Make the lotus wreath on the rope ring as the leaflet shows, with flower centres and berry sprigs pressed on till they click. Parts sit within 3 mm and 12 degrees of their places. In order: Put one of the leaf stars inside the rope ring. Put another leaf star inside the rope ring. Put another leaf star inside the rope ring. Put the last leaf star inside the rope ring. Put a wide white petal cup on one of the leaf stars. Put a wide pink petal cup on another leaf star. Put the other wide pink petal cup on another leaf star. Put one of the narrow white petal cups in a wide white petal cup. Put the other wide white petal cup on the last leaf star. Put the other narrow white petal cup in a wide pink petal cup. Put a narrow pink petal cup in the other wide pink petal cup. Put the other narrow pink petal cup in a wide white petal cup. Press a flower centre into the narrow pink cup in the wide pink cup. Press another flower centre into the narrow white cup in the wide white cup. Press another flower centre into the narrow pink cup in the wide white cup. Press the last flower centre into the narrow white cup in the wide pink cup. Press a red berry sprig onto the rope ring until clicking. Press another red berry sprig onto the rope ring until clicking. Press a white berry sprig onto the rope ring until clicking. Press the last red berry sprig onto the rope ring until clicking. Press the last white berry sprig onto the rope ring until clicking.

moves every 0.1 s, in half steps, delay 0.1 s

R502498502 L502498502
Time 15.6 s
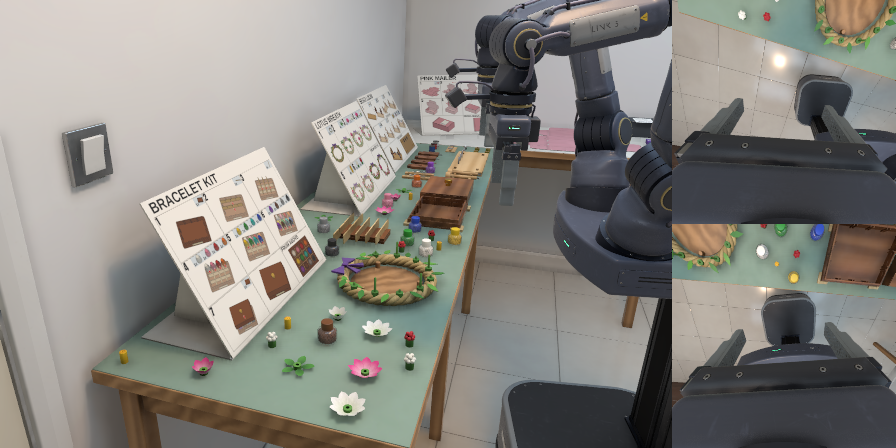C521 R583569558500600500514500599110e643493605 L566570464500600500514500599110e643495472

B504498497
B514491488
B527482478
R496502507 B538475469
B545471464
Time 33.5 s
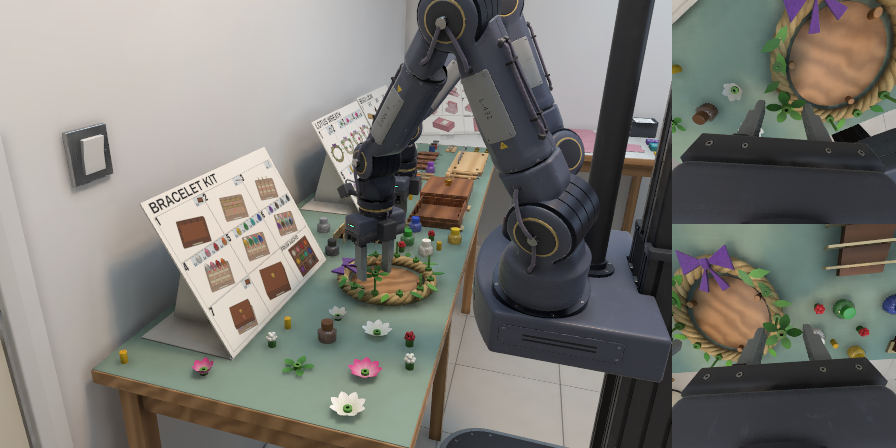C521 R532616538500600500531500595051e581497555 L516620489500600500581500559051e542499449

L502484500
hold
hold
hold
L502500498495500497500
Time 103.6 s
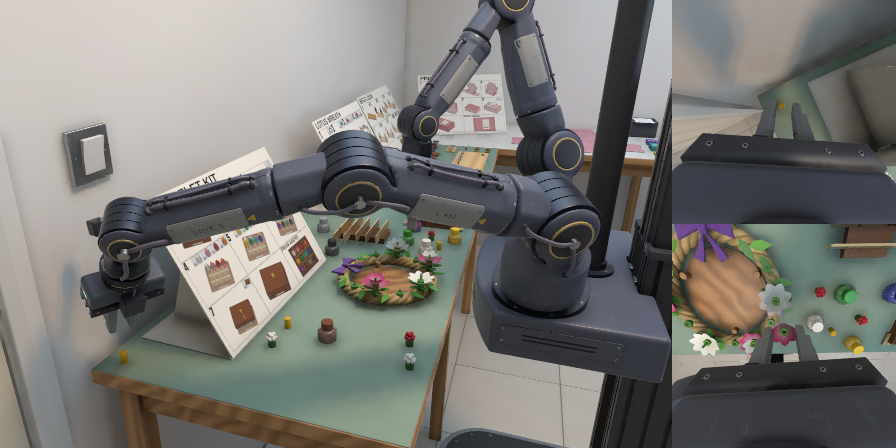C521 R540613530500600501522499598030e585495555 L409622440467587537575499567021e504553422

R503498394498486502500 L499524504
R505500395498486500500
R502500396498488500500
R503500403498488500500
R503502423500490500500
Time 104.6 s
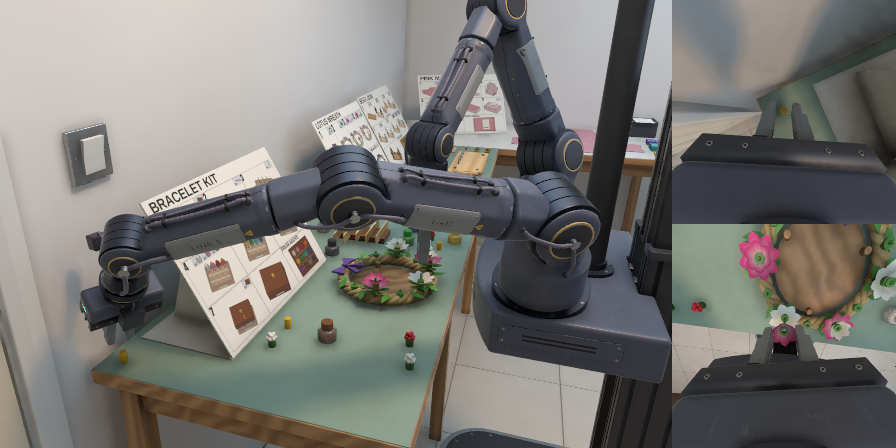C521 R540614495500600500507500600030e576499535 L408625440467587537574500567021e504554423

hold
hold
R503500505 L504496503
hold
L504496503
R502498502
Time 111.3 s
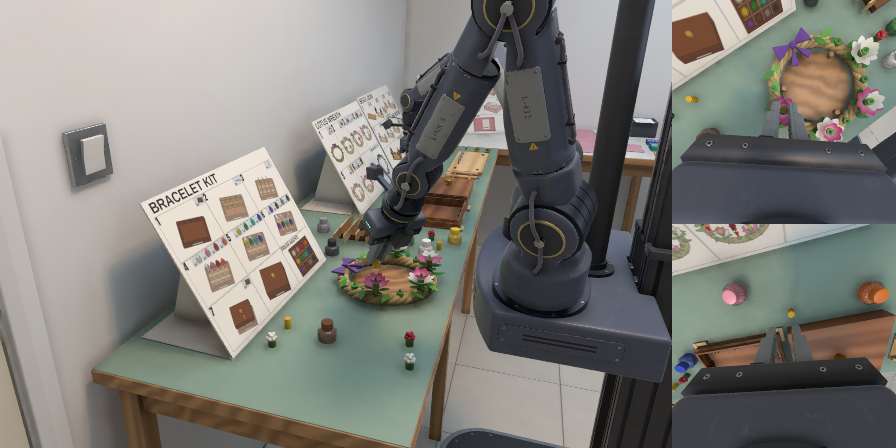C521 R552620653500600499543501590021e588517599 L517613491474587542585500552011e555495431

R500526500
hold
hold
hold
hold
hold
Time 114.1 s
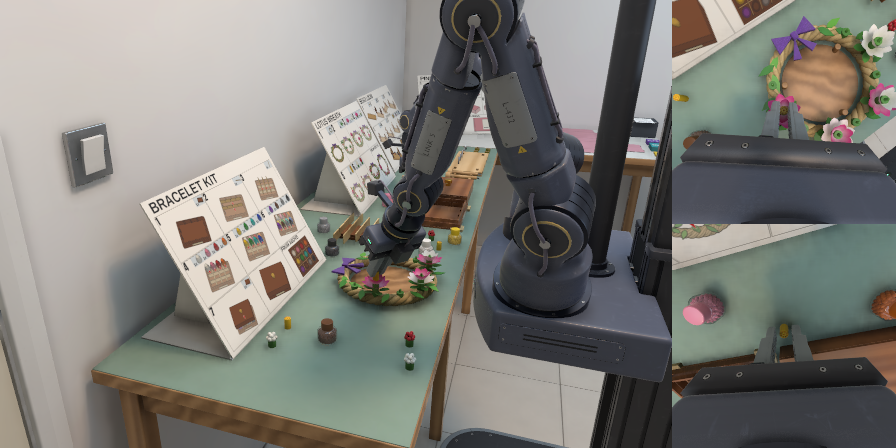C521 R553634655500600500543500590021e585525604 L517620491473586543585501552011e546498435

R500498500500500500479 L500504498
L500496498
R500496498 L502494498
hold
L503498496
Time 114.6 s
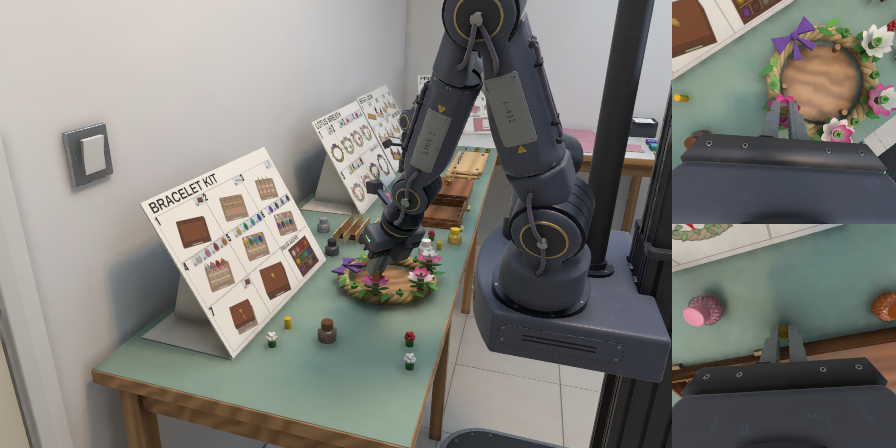C521 R553634655500600500543500590011e585525604 L517619491474587542585500552011e547498435

hold
hold
hold
L500502498
L500504498500500500510
L500502498500500500509
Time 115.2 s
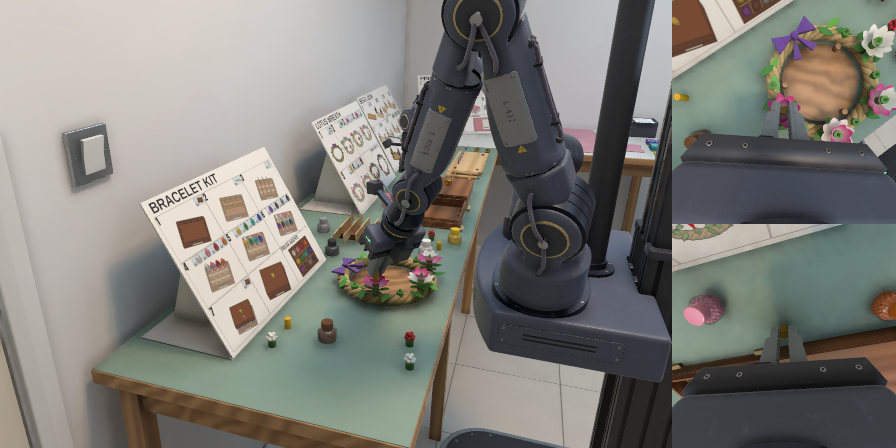C521 R553634655500600500543500590011e585524604 L517620491474587542585500552011e546498435

L502500498
hold
hold
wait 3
R500472498 L489480494500500500503
R501442496 L478466487498496498500
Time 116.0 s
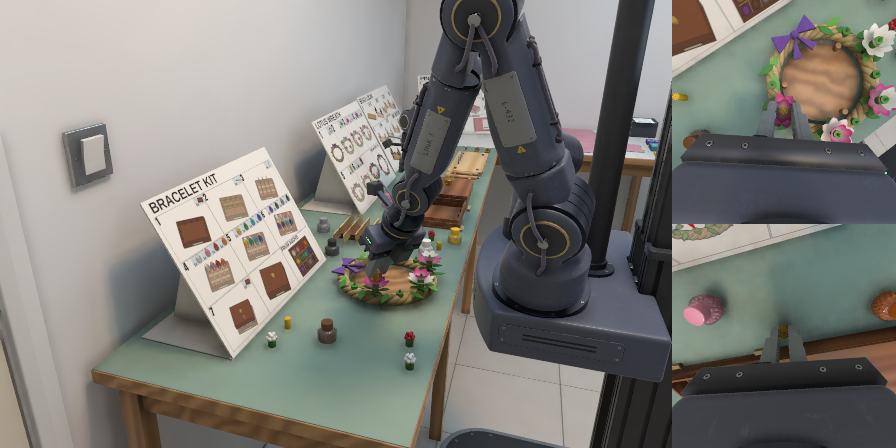C521 R553634655500600500543500590011e585523604 L517620491474587542585500552020e548498434

R500416490 L471472480495488493500
R498410477 L464486476491478486500
R492428447 L455494471487472483503
R488456416 L449498467487472483500
R485478401 L446502465487472483500e479506524
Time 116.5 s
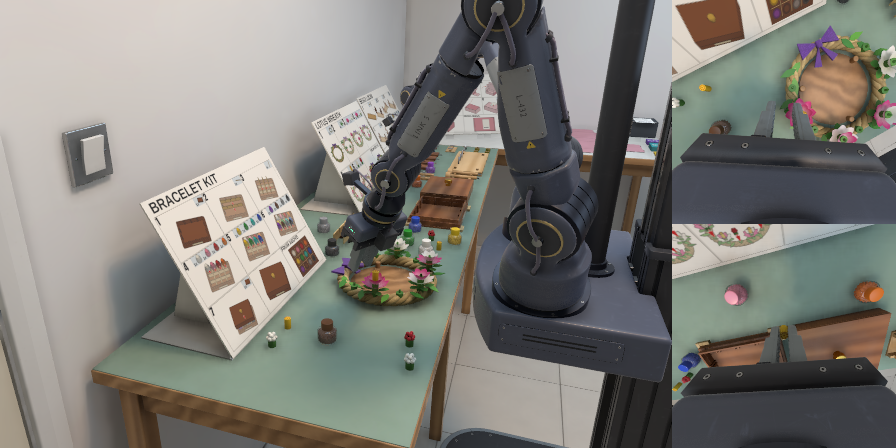C521 R551614647500600500543500590011e591510593 L506614485477592531575496566023e552495437

R484492397 L444502464487472485500
R483498393 L444500464487472485500
R485498393 L445500467487474483500
R484498395 L445502467487474483500
R484500397 L445502467487472485500
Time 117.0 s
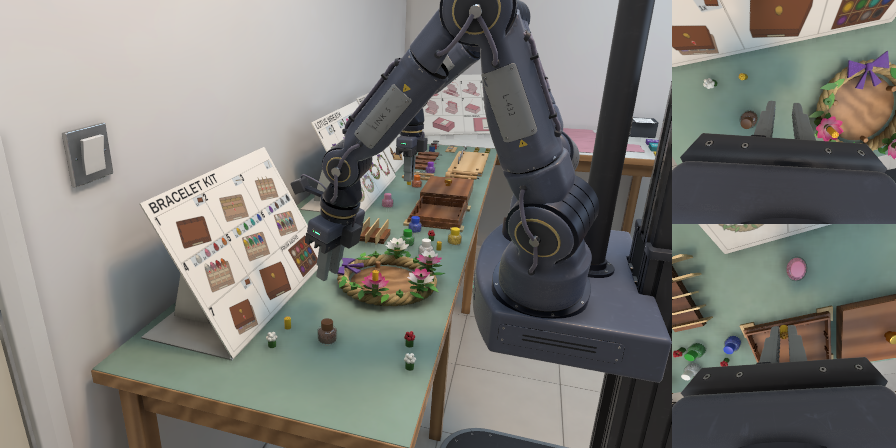C521 R546612618500600500543500590011e594502582 L491615476487598514555495583023e544499445

R484500395 L447502467487472485500
R486498397 L453508470487474485500
R484498395 L458526475490478488500
R482498394 L467542479494484491500
R484498395 L482546486497492495500
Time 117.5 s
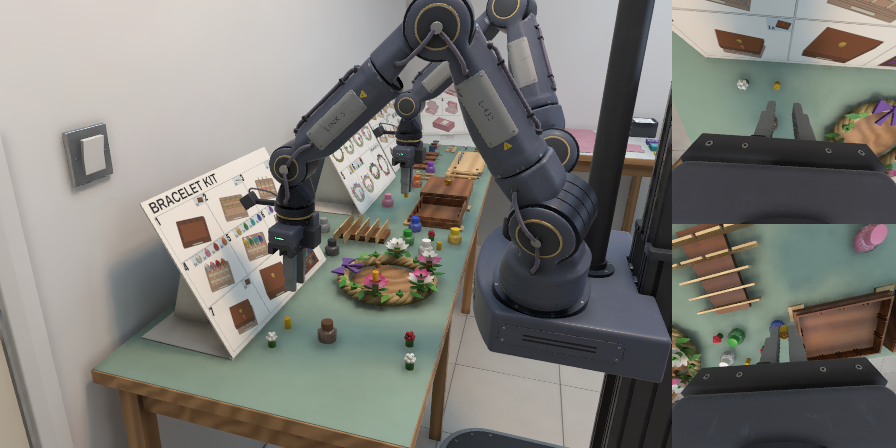C521 R541612590500600500543500590011e594498574 L477619468498600501533499594023e531507453

R486500397 L495540495498498500500
R486500395 L500524500
R484498395
R484498395
R484500395
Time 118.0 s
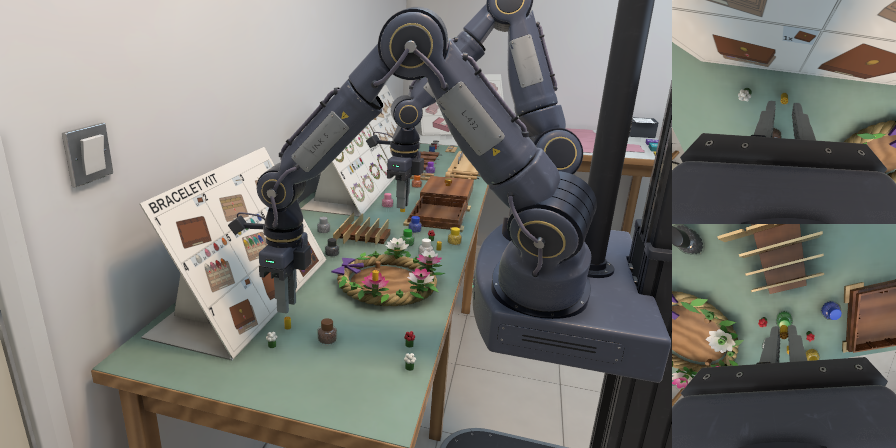C521 R537612564500600500543500590011e591497568 L475626467500600500531500595023e527510455

R484500397
R485500403
R489502424
R494504450
R499504475
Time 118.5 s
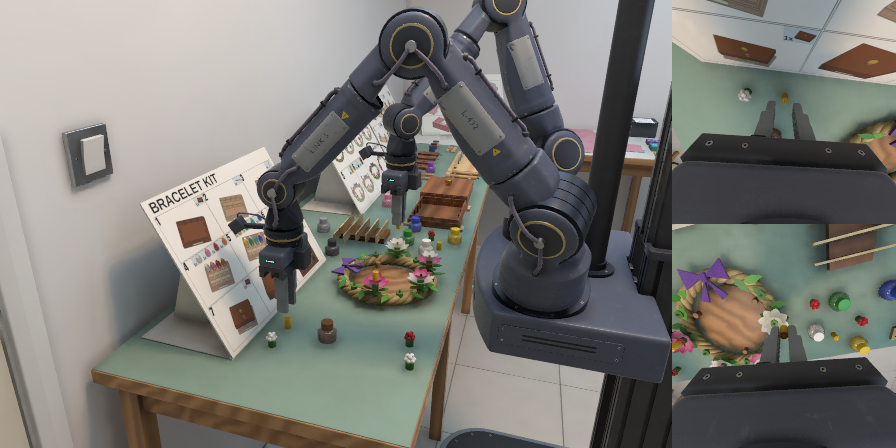C521 R532613538500600500543500590011e582497557 L475626467500600500531500595023e528510455

hold
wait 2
R502498500
hold
hold
R502500502
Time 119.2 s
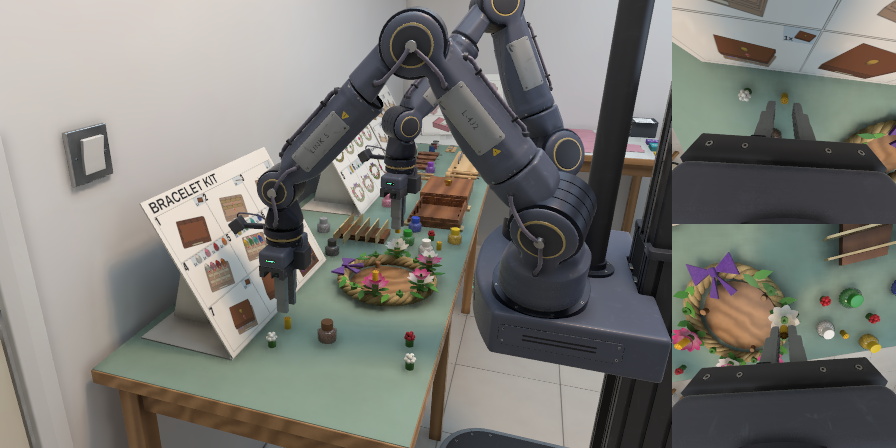C521 R532613535500600500543500590011e581497555 L475626467500600500531500595023e528510455

hold
hold
hold
R504512501
R504526499
R502526498
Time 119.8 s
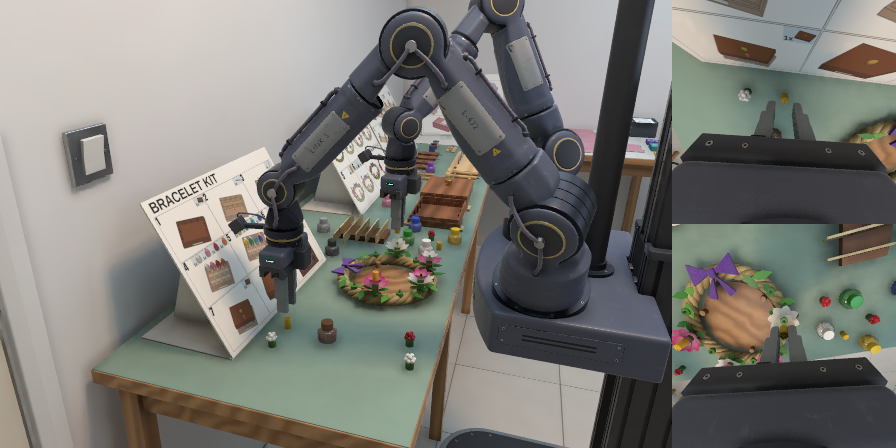C521 R532615535500600500543500590011e580497555 L475626467500600500531500595023e528510455

R502518500
R502514500
R502512500
R502508500
hold
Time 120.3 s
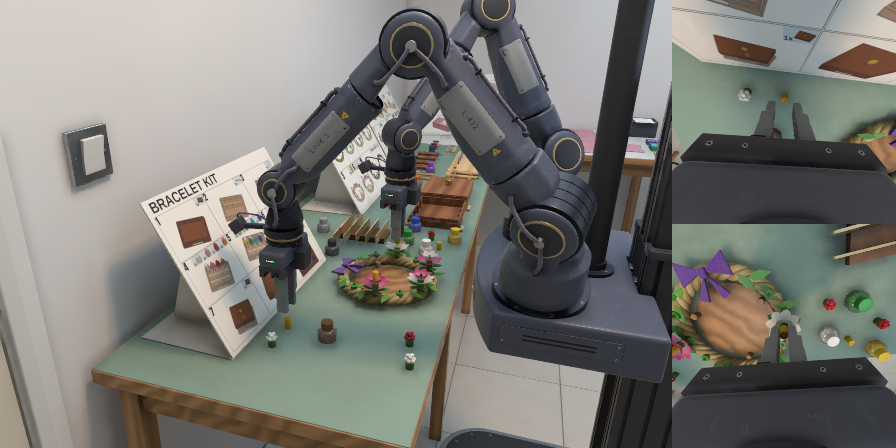C521 R532620535500600500543500590011e576499554 L475626467500600500531500595023e528510455

hold
hold
R502506500 L502516500
R502512500 L502534500
R502514500 L502536500
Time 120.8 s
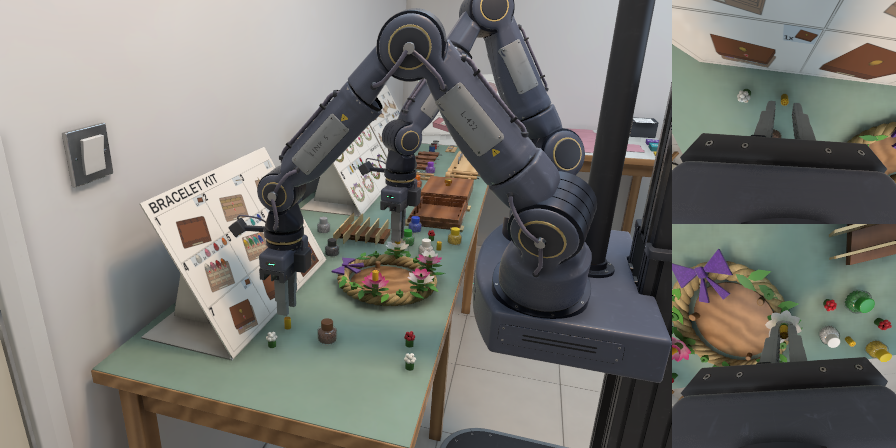C521 R532621535500600500543500590011e575500553 L475629467500600500531500595023e527511455

L502528500
L502516500
hold
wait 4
L502496502
hold
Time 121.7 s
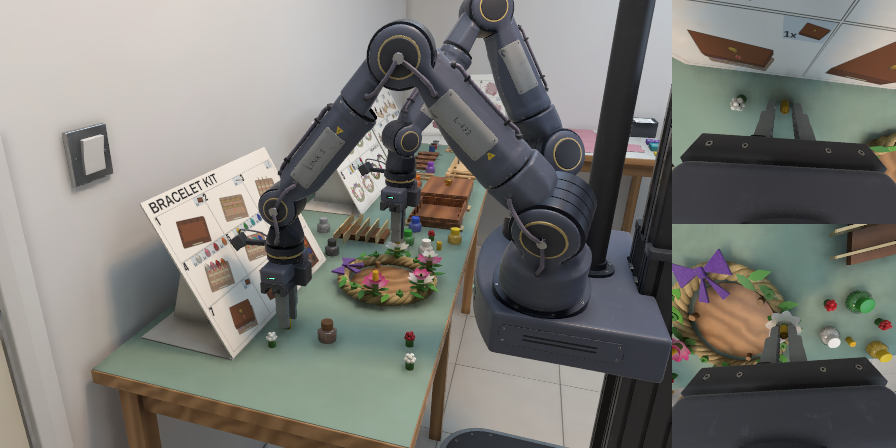C521 R532621535500600500543500590011e575500553 L475634467500600500531500595023e523514456

hold
hold
R502502500 L500498500500500500477
R502494500
R502492500 L502498500
hold
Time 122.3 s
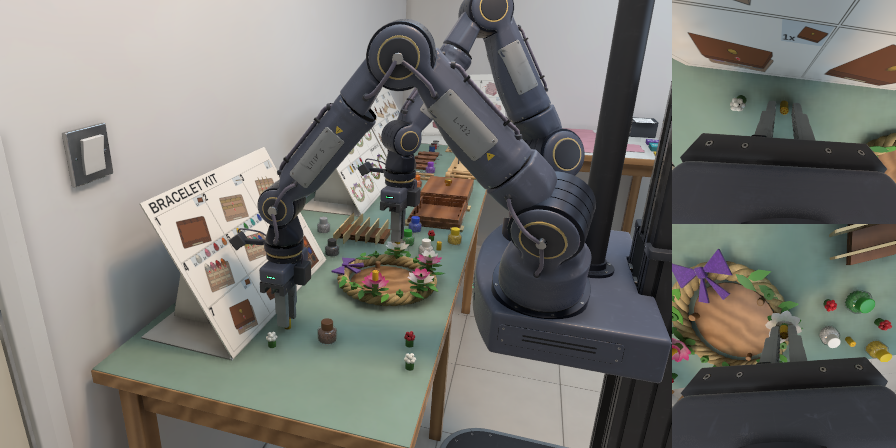C521 R532621535500600500543500590011e576499554 L475634467500600500531500595012e523514456

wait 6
L502500500
hold
hold
R502502500
R502504500500500500510
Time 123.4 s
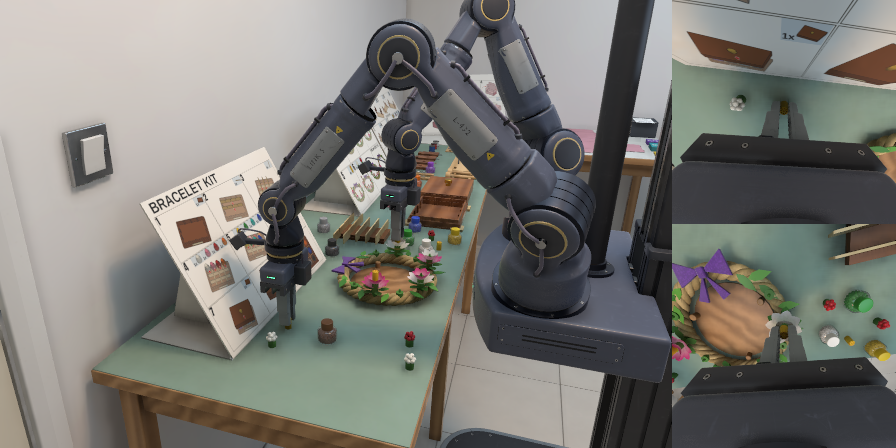C521 R532620535500600500543500590011e576499553 L475634467500600500531500595011e523514456

R502502500500500500509
hold
hold
hold
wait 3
R513480509500498500500 L502474498
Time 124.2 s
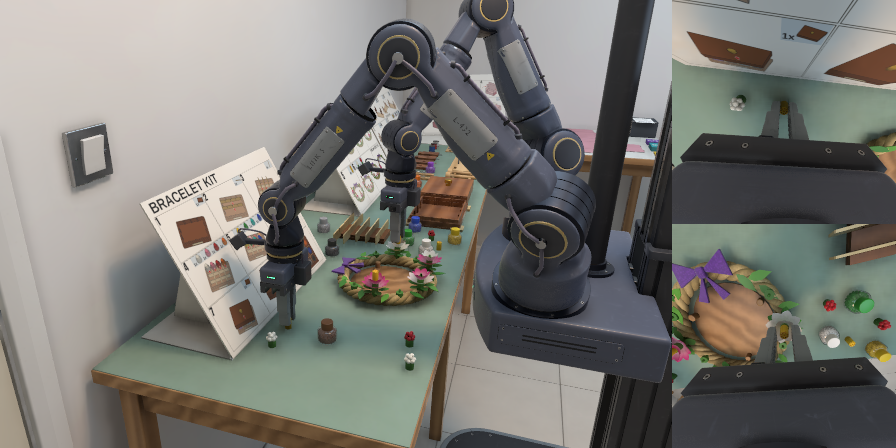C521 R532621535500600500543500590020e575500553 L475634467500600500531500595011e523514456

R528462522500494500503 L504448499
R553468539500482500500 L509424504
R570484557500470500500 L519412508
R582494568500464500500 L543426519
R584502568500466500500 L569452530
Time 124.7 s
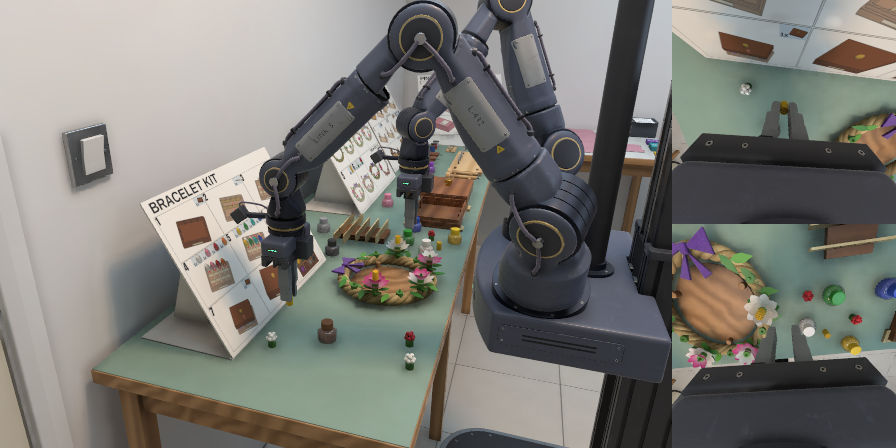C521 R544615545500600500527500596023e593495564 L478617468499600500531500595011e536504452

R577520562500470500500 L587476536
R565540552502474500500 L593492537
R535548527502484500500 L590500538
R513546509 L592500539
R504530501500500498500 L594500539
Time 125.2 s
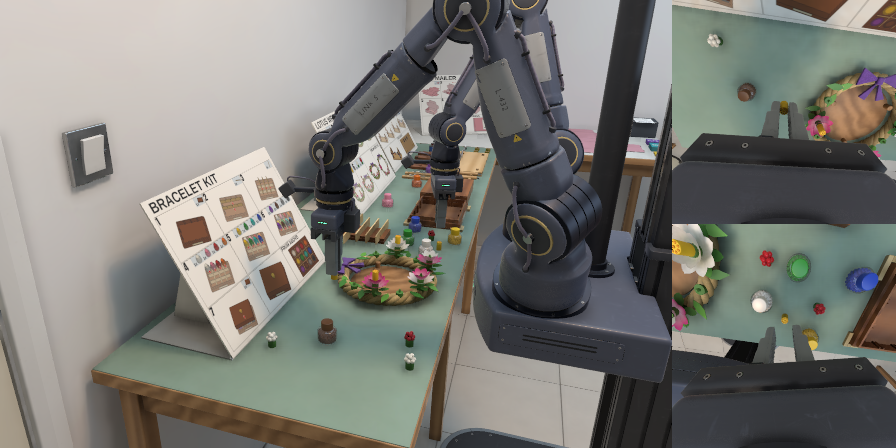C521 R560624558499600500505500600023e593496568 L502613479499600500531500595011e550496452

L592498539
L592498539
L596500540e540486512
L592500539e540488514
L587500536
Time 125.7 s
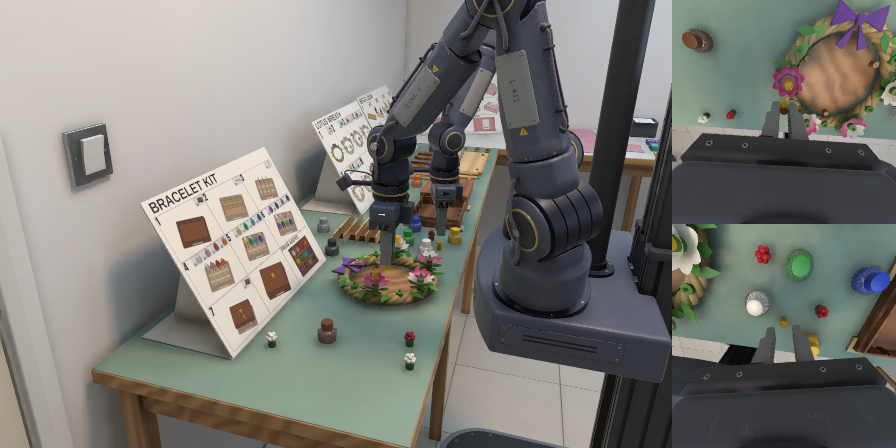C521 R560626558500600500505500600023e591496568 L527613489499600500531501595011e562492454

L568502526
L545504517
L523504509
hold
hold
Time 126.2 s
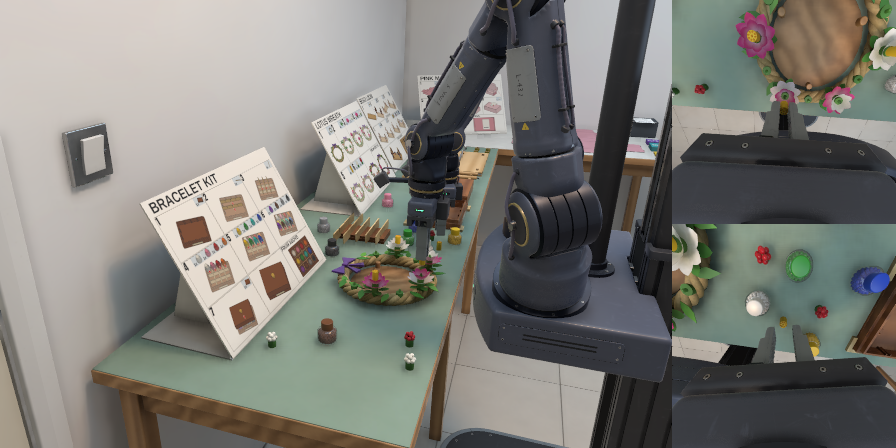C521 R560626558500600500505500600023e591496568 L540614495500600500531500595011e566491457

hold
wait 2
L500502502
L500506502
L500516502
L500524500
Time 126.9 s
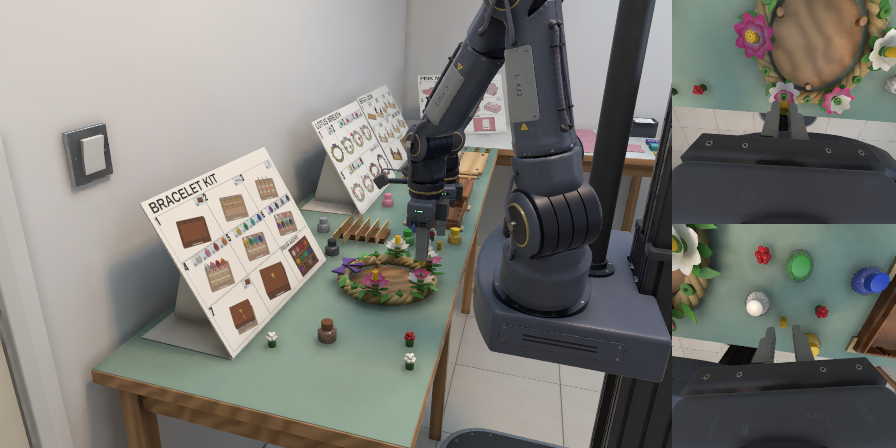C521 R560626558500600500505500600023e591496568 L540615495500600500531500595011e564492459

L502522498
L502516498
L502514498
L502512498
hold
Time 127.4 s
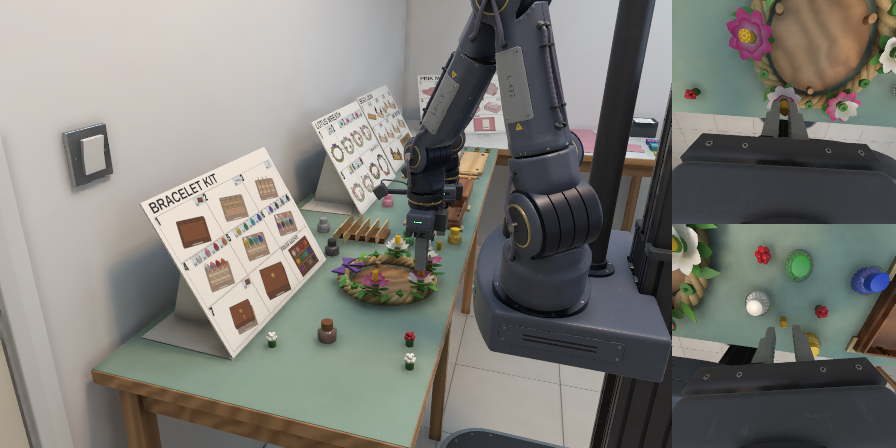C521 R560626558500600500505500600023e591496568 L540620495500600500531500595011e562493463

hold
R500518498 L500510498
R500534498 L500516498
R500536498 L500518498
R500530498
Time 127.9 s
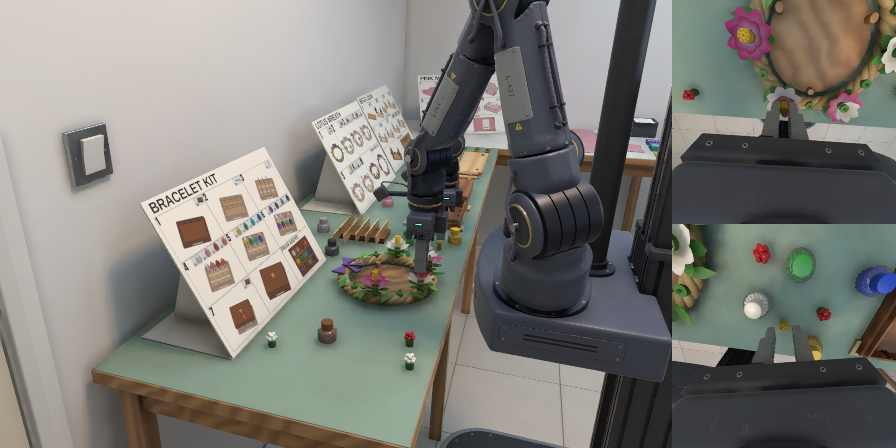C521 R560631558500600500505500600023e583499567 L540621495500600500531500595011e561493464

R500516498
hold
R502498500
hold
R500498500500500500477
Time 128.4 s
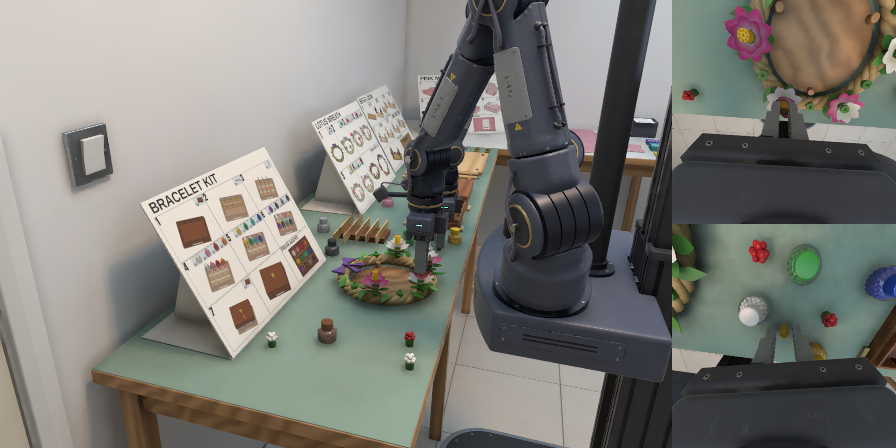C521 R560634558500600500505500600023e579500566 L540621495500600500531500595011e562494464

L502504498
L502496498
L502494498
hold
hold
